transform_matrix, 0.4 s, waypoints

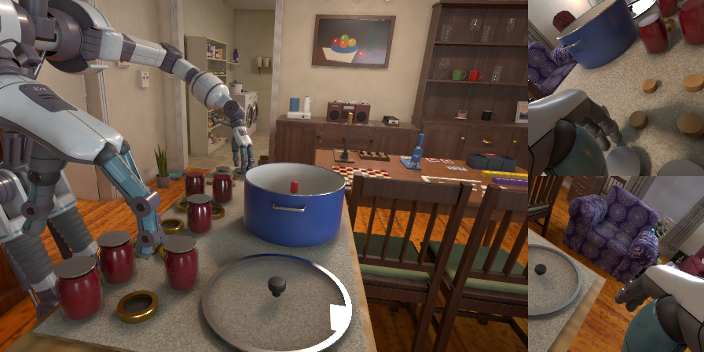R 601 -562 264, 0 0 -100, 100 0 0, 119, tips 21 -14 152, 34 130 154, 9 130 155. L 550 452 44, -1 -1 -100, -66 75 0, 60, tips 22 -18 153, 34 -98 155, 9 -99 154. Base. Camera 838 -847 442, -13 94 -32, 99 15 4
right matrix: 0.001 1.000 0.000 0.601 1.000 -0.001 -0.001 -0.562 -0.001 0.000 -1.000 0.264; gripper: 0.119; thumb: 0.021 -0.014 0.152; index: 0.034 0.130 0.154; middle: 0.009 0.130 0.155
left matrix: -0.747 -0.664 -0.007 0.550 -0.664 0.747 -0.005 0.452 0.009 0.001 -1.000 0.044; gripper: 0.060; thumb: 0.022 -0.018 0.153; index: 0.034 -0.098 0.155; middle: 0.009 -0.099 0.154
base: 0.000 0.000 0.000

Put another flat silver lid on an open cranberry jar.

right matrix: 0.000 1.000 0.000 0.601 1.000 0.000 0.000 -0.562 0.000 0.000 -1.000 0.264; middle: 0.008 0.130 0.155
left matrix: -0.747 -0.665 -0.006 0.550 -0.665 0.747 -0.004 0.453 0.007 0.001 -1.000 0.041; gripper: 0.056; thumb: 0.022 -0.022 0.153; index: 0.034 -0.094 0.155; middle: 0.009 -0.096 0.154
